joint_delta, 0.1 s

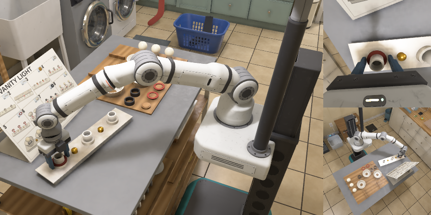R joints -40 64 53 0 63 52, 612 466 47, 0 -1 -100, -21 -98 1, 65. Torso joints 552. Base. Camera -62 1081 1015, 29 -71 -64, -92 -40 2

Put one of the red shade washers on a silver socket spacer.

R500500499499501500502 B500500500
